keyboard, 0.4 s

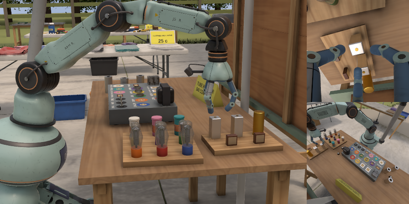R 196 336 1188, 0 100 0, 59 0 81, 53, tips 0 -35 147, 30 17 147, -30 18 147. Base. Camera 459, 0 26 97, 100 2 0

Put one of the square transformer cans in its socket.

> a4 f24 s5 x11 thumb 0 5 0 index -5 -3 0 middle 4 -3 0
